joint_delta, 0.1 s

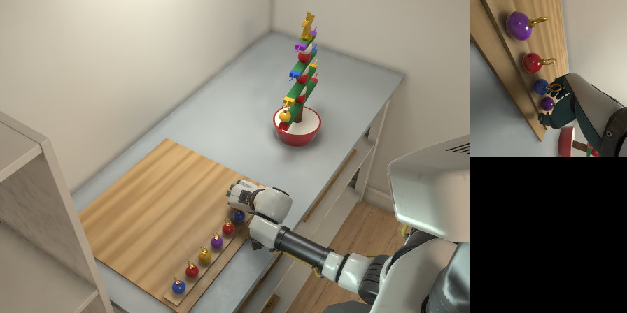R joints 6 16 82 -15 -45 -10, 491 -437 32, 9 -59 -80, 99 15 0, 48, tips 15 15 124, 21 78 125, 4 79 125, -12 79 122, -27 81 110. Torso joints 392. Base. Camera 62 316 1074, 38 -60 -70, -85 -53 0

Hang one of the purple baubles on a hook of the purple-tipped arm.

R500500500501500500498t500503500i500497500m500497500r500497500l500498500 B500500500
